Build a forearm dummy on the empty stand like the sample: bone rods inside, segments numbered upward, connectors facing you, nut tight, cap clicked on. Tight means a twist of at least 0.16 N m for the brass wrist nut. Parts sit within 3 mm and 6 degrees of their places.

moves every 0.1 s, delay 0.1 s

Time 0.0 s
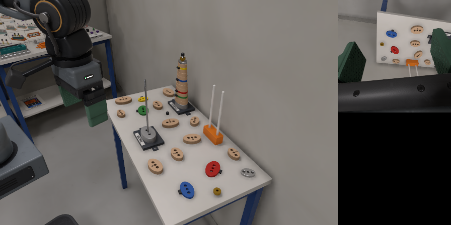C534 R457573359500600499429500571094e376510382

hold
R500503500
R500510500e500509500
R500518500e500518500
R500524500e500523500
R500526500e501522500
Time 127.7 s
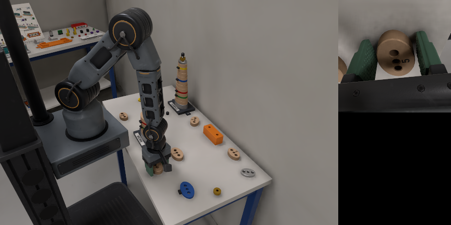C534 R490681419500600500418500442052e475547423

hold
hold
R500496500
R500488500
R499478501
R499468502
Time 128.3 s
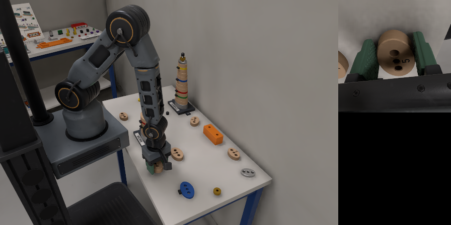C534 R490677419500600500418500442049e474545424

R499464503500501500500
R499465505500502500500
R499473505
R500486503
hold
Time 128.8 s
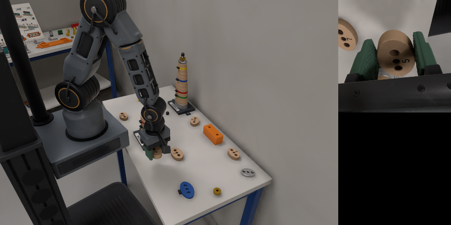C534 R489661421500600500417500444049e458533429

hold
R500500500
R499494502
R499480507500501500500
R498465513500502500500
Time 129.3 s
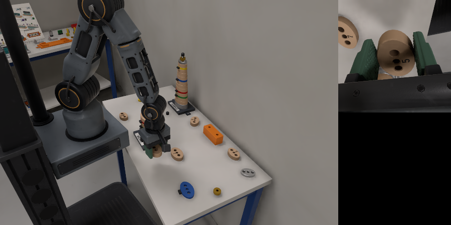C534 R489659422500600500417500444049e456532430

R496455518500503500500
R495450522501503500500
R495448525501503500500
R495448526501503501500
R494448525501503501500
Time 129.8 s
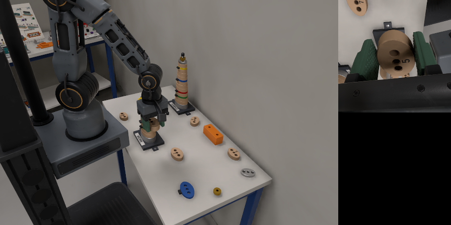C534 R487635432501600500414501448049e429525438

R494448525501503501500
R494448525500503501500
R494450527500503501500
R492452531501503501500
R491462535501502501500
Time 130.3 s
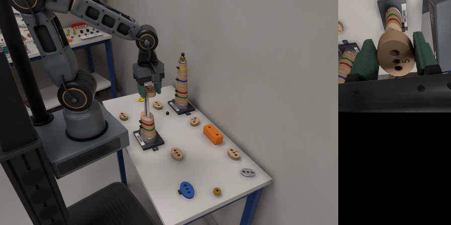C534 R484608446500600499412500453049e406526437

R491479540501502500500
R493497538501502500500
R495510526
R498514513500501501500
hold
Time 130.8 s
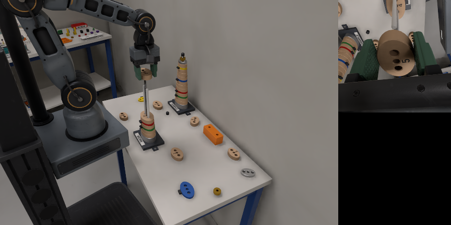C534 R480603462500600500410500456049e404527431

R500503501
hold
hold
R500501500500500500509
R500503500
R500506500
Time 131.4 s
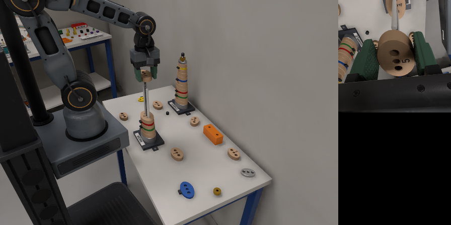C534 R480604463500600500410500457049e406527432

R500507500
R500508500
R500509500
R500511500
R500511500498500499500
